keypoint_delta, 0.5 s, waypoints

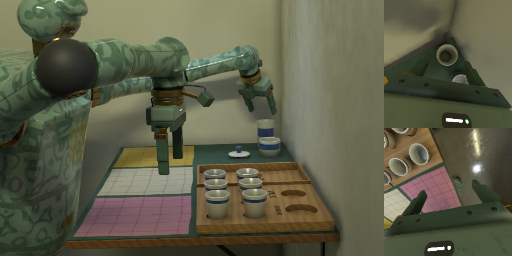R -55 300 1094, 0 100 0, -20 0 -98, 110. L 227 331 1824, 30 88 36, 76 0 -65, 80. Base. Camera 467, -1 21 98, 100 4 0

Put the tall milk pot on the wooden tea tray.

R500500500 L518554522497498503504500497
